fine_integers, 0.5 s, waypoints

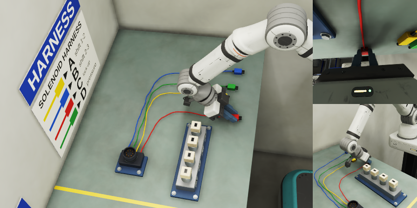R 505 -37 18, -65 1 -76, -2 -100 1, 19. Camera 504 786 1210, 18 -57 -80, -98 -16 -12
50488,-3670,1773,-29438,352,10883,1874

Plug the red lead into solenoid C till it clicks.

53137,-242,9015,-29838,606,2488,0
